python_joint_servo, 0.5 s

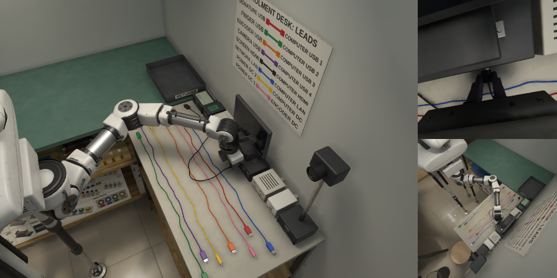R joints -41 95 88 87 -88 -85 -46, 845 -28 32, 17 0 -98, 0 -100 0, 20. Torso joints 538. Base. Camera 444 -601 976, 30 59 -75, 89 -45 1
arm.servo_j([-0.718, 1.665, 1.534, 1.526, -1.537, -1.490, -0.811])
arm.gripper.move(0.020)
torso.move(0.538)
base.move(0.000, 0.000, 0.000)

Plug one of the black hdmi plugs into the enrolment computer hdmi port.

arm.servo_j([-0.690, 1.659, 1.533, 1.467, -1.531, -1.488, -0.781])
arm.gripper.move(0.000)
